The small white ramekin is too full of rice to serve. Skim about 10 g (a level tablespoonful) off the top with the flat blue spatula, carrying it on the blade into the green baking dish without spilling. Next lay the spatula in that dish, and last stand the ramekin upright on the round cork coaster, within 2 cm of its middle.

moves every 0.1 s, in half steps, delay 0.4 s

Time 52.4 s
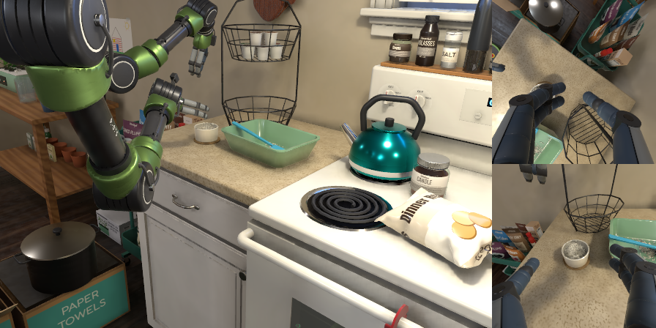C523 R458595573541543580589500454105t500438645i512561647m488561647e443597438 L462571615479595524524481595026t500522645i512479647m488479647e415558527

done
